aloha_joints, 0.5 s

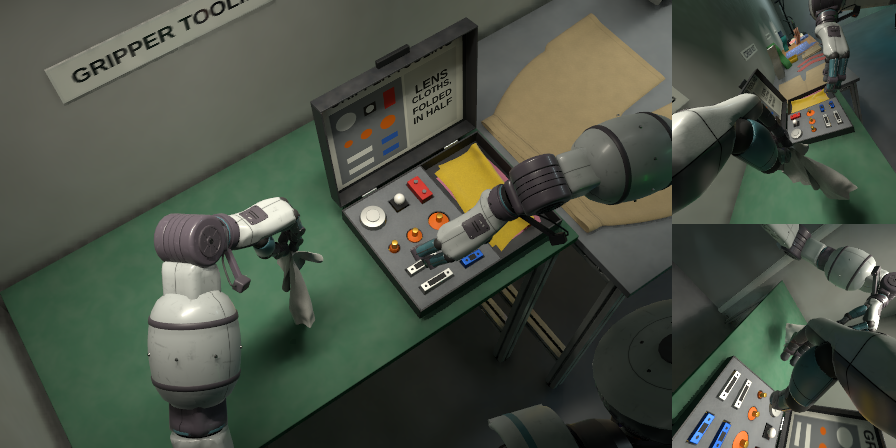R joints 145 26 -83 119 97 -53 -17, 555 182 230, 42 13 -90, -29 96 0, 61, tips 21 18 153, 30 99 155, 6 99 154. L joints 104 81 -33 98 122 -89 -31, 604 476 295, 5 -17 -98, -53 83 -17, 0, tips 22 -51 151, 31 -67 154, 6 -65 152. Torso joints 285. Base. Camera -41 510 1490, 48 -10 -87, -27 -96 -4
[1.815, 1.414, -0.571, 1.706, 2.138, -1.557, -0.544, 0.00, 0.022, -0.051, 0.151, 0.031, -0.067, 0.154, 0.006, -0.065, 0.152, 2.530, 0.458, -1.454, 2.076, 1.692, -0.926, -0.291, 0.51, 0.021, 0.018, 0.153, 0.030, 0.099, 0.155, 0.006, 0.099, 0.154, 0.285, 0.000, 0.000, 0.000]

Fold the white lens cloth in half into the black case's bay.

[1.869, 1.320, -0.591, 1.653, 2.027, -1.572, -0.466, 0.00, 0.023, -0.067, 0.145, 0.029, -0.055, 0.148, 0.006, -0.063, 0.151, 2.572, 0.254, -1.519, 2.095, 1.287, -0.858, 0.010, 0.50, 0.021, 0.018, 0.153, 0.030, 0.098, 0.154, 0.006, 0.098, 0.154, 0.285, 0.000, 0.000, 0.000]
